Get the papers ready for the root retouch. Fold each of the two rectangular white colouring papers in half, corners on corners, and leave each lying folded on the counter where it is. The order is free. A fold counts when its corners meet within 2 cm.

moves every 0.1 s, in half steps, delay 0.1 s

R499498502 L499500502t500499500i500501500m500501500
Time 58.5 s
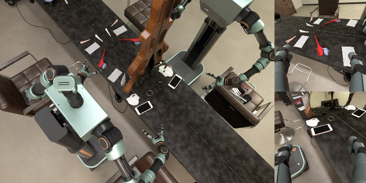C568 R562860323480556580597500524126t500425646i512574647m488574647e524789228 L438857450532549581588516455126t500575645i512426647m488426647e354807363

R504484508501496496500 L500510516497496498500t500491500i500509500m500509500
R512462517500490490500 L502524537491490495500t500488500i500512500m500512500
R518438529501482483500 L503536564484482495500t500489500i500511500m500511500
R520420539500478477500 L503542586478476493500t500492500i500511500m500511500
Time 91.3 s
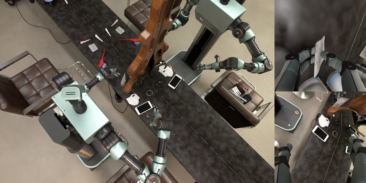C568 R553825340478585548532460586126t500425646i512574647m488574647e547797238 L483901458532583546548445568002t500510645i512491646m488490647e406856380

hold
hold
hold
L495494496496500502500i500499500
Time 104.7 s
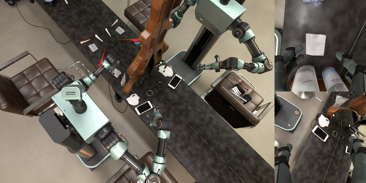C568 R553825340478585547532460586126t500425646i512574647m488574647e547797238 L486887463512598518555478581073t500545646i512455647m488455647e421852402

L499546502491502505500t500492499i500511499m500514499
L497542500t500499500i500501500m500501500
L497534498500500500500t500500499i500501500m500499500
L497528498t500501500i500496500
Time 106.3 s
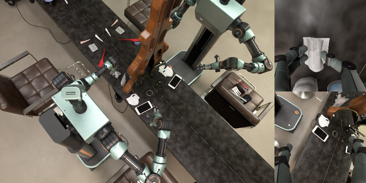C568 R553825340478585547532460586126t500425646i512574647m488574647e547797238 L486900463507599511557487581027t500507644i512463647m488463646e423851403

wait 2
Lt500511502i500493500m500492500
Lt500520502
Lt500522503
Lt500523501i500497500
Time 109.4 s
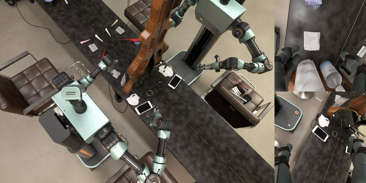C568 R553825340478585547532460586126t500425646i512574647m488574647e547797238 L484876459519595526552467579094t500556646i512445647m488445647e416853398

done
